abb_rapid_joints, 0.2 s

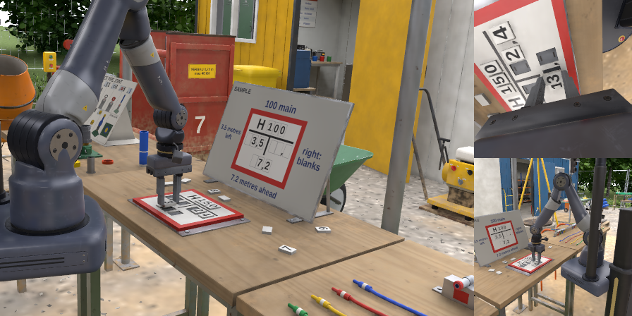R joints -35 37 108 -1 34 108, 359 208 41, 1 0 -100, -95 -30 0, 35. Torso joints 516. Base. Camera 70 -1060 486, 34 91 -24, 94 -34 6
MoveAbsJ [-35.0,37.4,108.1,-0.5,34.2,107.8], vmax, fine, tool0;
g_MoveTo 34.7;
Set_torso [516.2];
Set_base [0.0,0.0,0.0];

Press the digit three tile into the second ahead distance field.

g_MoveTo 24.8;
